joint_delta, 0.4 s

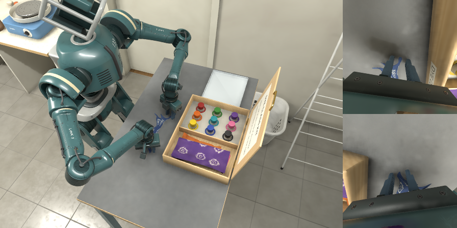R joints 74 48 -102 120 -108 72 -46, 341 -157 19, -5 7 -100, -86 -51 1, 31. L joints 64 34 -91 113 -112 81 -33, 350 76 18, -5 -8 -100, 92 -39 -1, 31. Torso joints 422. Base. Camera 722 -656 1091, -27 55 -79, 92 39 -5

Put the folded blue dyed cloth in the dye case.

R498501501497503496494500 L498499499498497498500500 B500500500
